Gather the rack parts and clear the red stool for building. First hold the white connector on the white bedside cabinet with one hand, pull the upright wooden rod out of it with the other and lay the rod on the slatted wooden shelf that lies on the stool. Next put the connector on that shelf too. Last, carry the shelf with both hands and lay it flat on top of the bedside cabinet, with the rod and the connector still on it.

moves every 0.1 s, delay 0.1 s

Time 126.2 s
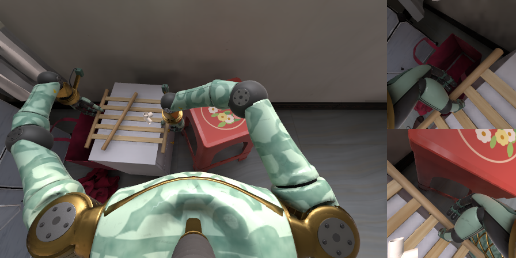C566 R479637316436576506576565496030t513518604i518561605m504561605e532559294 L405636332558582498582442493030t513482604i518439606m503440605e416577278 E500566

R513480498 L492479499
R514471498 L493471498
R514464498 L494464498
R514460497 L495460498
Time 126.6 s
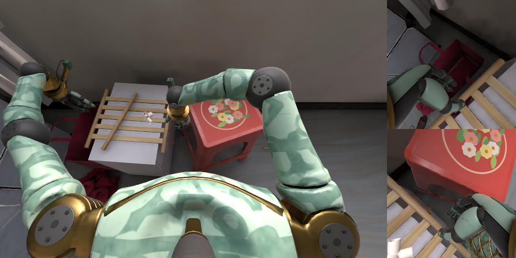C566 R485627316436576507576565497030t513518604i518561605m504561605e538551294 L400627333558582498581442493030t513482604i518439606m503440605e417573279 E500566

R514461497 L496461499
R512469498 L497469499
R508479499 L499479498e520488516
R504490499 L501489497e513494510
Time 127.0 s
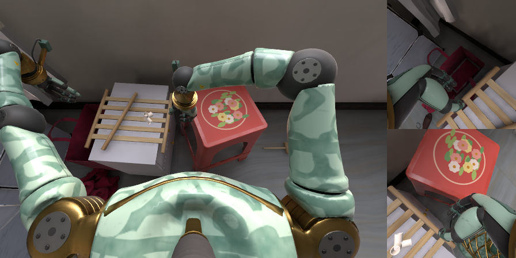C566 R490611315436576507576565497030t513518604i518561605m504561605e546541292 L397611333558582498581442493030t513482604i518439606m503440605e421565284 E500566

R501497499 Le507498504
hold
hold
hold
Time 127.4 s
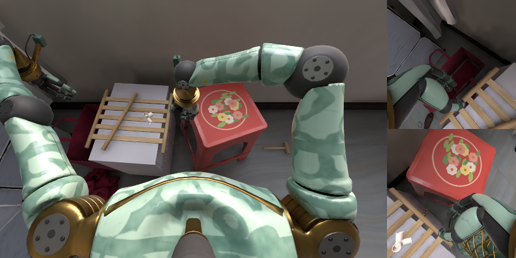C566 R491609315436576507576565496030t513518604i518561605m504561605e547540291 L397609333558582498582442493030t513482604i518439606m503440605e425563287 E500566

hold
hold
hold
hold
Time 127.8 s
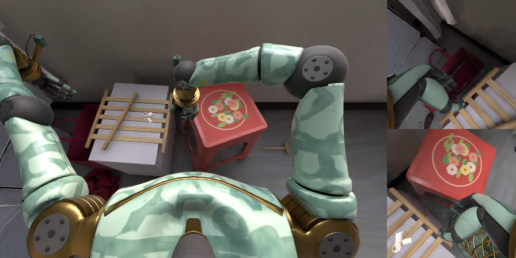C566 R491609315436576507576565496030t513518604i518561605m504561605e547540291 L397609333557582498582443493030t513482604i518439606m503440605e425563287 E500566

hold
hold
hold
hold
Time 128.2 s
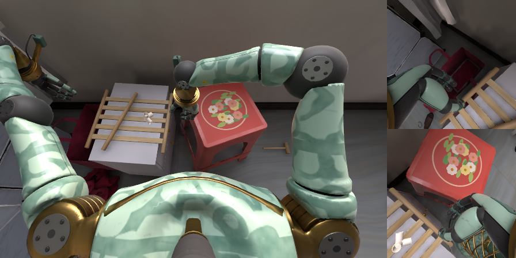C566 R491609315436576507576565496030t513518604i518561605m504561605e547540291 L397609333557582498582443493030t513482604i518439606m503440605e425563287 E500566

done
